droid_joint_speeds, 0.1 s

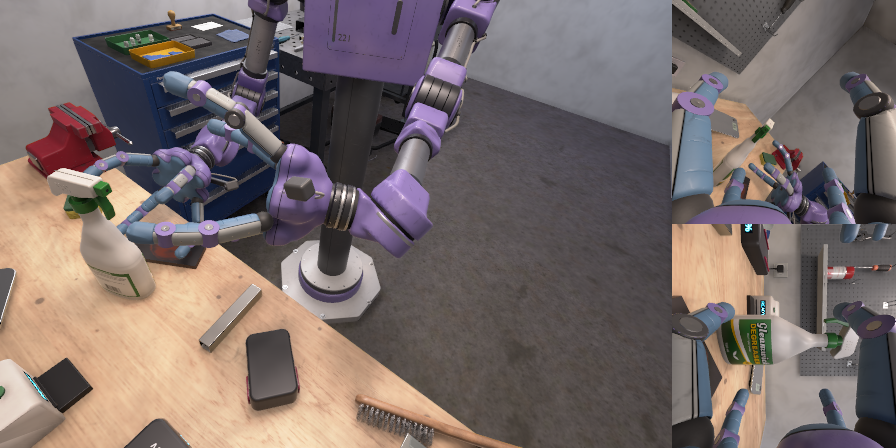R joints -10 16 115 -31 -27 104, 665 -378 122, 98 -20 0, -14 -70 70, 180, tips 0 -100 179, 100 0 179, 0 100 179, -100 0 179. L joints 63 -16 32 115 -90 120, 762 -209 321, 0 -99 12, 0 12 99, 195, tips 0 110 179, 110 0 179, 0 -110 179, -110 0 179. Camera 1096 -19 591, -72 1 -70, -9 99 11

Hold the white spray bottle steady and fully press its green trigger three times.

[0.26, -0.03, -0.36, -0.06, 0.16, -0.03, 0.09, 0.000, 0.023, 0.000, -0.014, 0.000, 0.001, 0.000, -0.013, 0.001, 0.014, 0.000, 0.001, -0.01, 0.00, 0.02, 0.00, 0.00, 0.01, 0.00, 0.000, 0.000, 0.000, 0.000, 0.000, 0.000, 0.000, 0.000, 0.000, 0.000, 0.000, 0.000]
